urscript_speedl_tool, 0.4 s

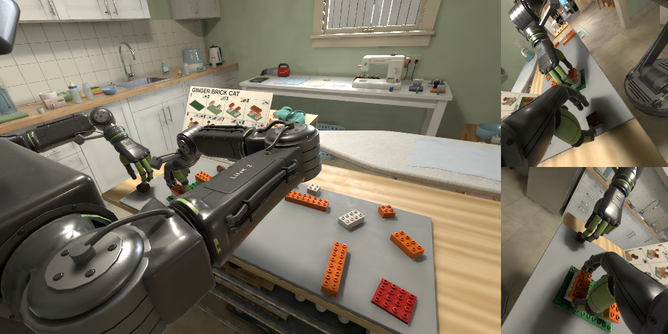R -249 436 623, -1 100 1, -74 -2 67, 57, tips 15 11 124, 23 83 125, 6 83 124, -10 43 56, -22 42 51. L -406 431 696, 3 100 -1, -88 3 47, 46, tips 15 -16 124, 24 -77 125, 6 -77 125, -10 -40 66, -21 -39 59. Base. Camera 490, -3 51 86, 100 6 0

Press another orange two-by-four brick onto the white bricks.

speedl(in_tool([-0.001, 0.002, -0.011, -0.02, 0.01, 0.00]), a=5) # right
rq_move(143) # right
set_thumb([-0.004, -0.051, 0.022]) # right
set_index([0.000, 0.028, 0.007]) # right
set_middle([0.001, 0.025, 0.008]) # right
set_ring([0.000, 0.000, 0.000]) # right
set_little([0.000, 0.000, 0.000]) # right
speedl(in_tool([0.000, 0.000, 0.000, 0.00, 0.00, 0.00]), a=5) # left
rq_move(134) # left
set_thumb([0.000, 0.000, 0.000]) # left
set_index([0.000, 0.000, 0.000]) # left
set_middle([0.000, 0.000, 0.000]) # left
set_ring([0.000, 0.000, 0.000]) # left
set_little([0.000, 0.000, 0.000]) # left
set_base([0.000, 0.000, 0.000])
